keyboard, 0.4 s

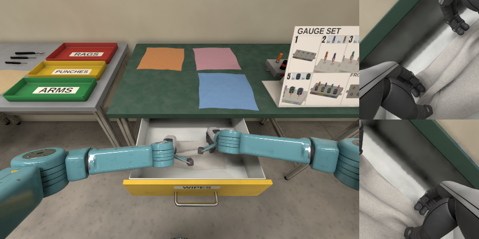R 136 591 365, 0 100 1, -2 -1 100, 38, tips 15 20 124, 21 73 126, 4 73 125. L -34 599 329, 0 100 2, -1 2 -100, 28, tips 15 -25 125, 22 -68 125, 4 -69 125. Base. Head 0 49. Camera 1311, 0 75 66, 100 0 0

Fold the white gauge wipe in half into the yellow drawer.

R> a1 f7 w2 x1 L> z2
